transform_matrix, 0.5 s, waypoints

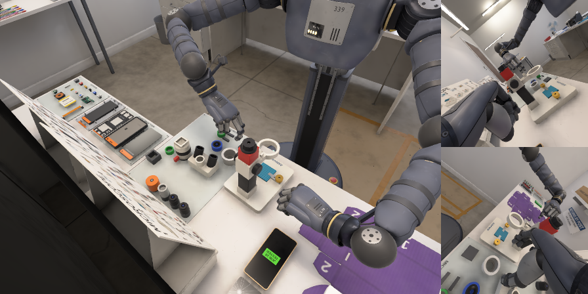R 474 -124 162, -1 0 -100, 10 100 0, 71, tips 15 4 125, 24 90 126, 6 90 125, -10 40 66, -21 39 59. L 592 148 148, -12 -49 -86, 21 84 -51, 0, tips 21 -44 80, 17 -46 124, 6 -44 74, -10 -40 66, -22 -39 60. Base. Camera 942 232 754, -50 -42 -75, -59 80 -5
right matrix: -0.995 0.095 -0.006 0.474 0.095 0.995 0.003 -0.124 0.006 0.002 -1.000 0.162; gripper: 0.071; thumb: 0.015 0.004 0.125; index: 0.024 0.090 0.126; middle: 0.006 0.090 0.125; ring: -0.010 0.040 0.066; little: -0.021 0.039 0.059
left matrix: -0.971 0.209 -0.118 0.592 0.240 0.837 -0.491 0.148 -0.003 -0.505 -0.863 0.148; gripper: 0.000; thumb: 0.021 -0.044 0.080; index: 0.017 -0.046 0.124; middle: 0.006 -0.044 0.074; ring: -0.010 -0.040 0.066; little: -0.022 -0.039 0.060
base: 0.000 0.000 0.000

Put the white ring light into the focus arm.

right matrix: -0.996 0.090 -0.003 0.474 0.090 0.996 0.007 -0.124 0.004 0.007 -1.000 0.062; index: 0.024 0.090 0.125; middle: 0.007 0.090 0.125
left matrix: -0.970 0.211 -0.120 0.595 0.243 0.838 -0.488 0.153 -0.002 -0.503 -0.864 0.148; thumb: 0.022 -0.045 0.081; index: 0.017 -0.047 0.125; middle: 0.006 -0.043 0.074
base: 0.000 0.000 -0.001
